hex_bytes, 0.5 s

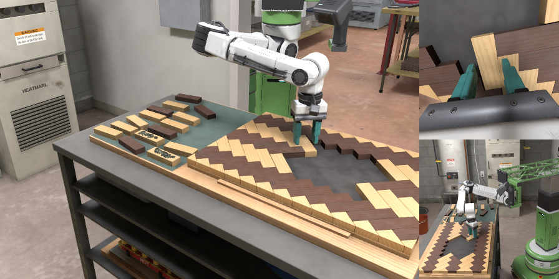R 284 550 1078, 0 100 0, -99 0 -10, 46. Base. Camera 618, -1 45 89, 100 2 0

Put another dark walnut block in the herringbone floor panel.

6A6A116E480380676281B800800800
